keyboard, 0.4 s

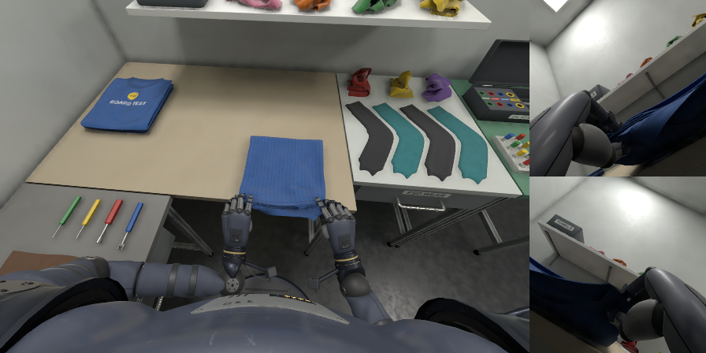R 163 550 251, -22 31 92, -7 -95 30, 0, tips 21 48 120, 22 63 129, 3 48 126, -13 47 122, -27 49 109. L -49 550 271, 10 32 94, -4 95 -31, 3, tips 15 -33 126, 21 -52 126, 1 -50 127, -13 -48 122, -28 -49 109. Base. Head 3 57. Camera 600, 0 84 54, 100 0 0

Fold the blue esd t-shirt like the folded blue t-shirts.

R> r22 w1 k2 L> a1 r22 k2 x3
